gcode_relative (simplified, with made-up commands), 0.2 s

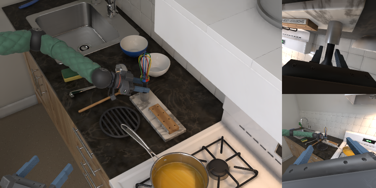R 650 -322 401, 48 87 -10, 85 -44 28, 110. L 936 285 92, 93 9 -36, -9 100 0, 40. Camera 872 -853 1192, 3 70 -71, 100 -4 -1

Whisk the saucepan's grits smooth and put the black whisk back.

T1 G91 G1 X0.1 Y-0.3 Z-0.1
T2 G91 G1 X0.1 Y-0.2 Z0.0 A0.0 B0.0 C0.0 S49.7
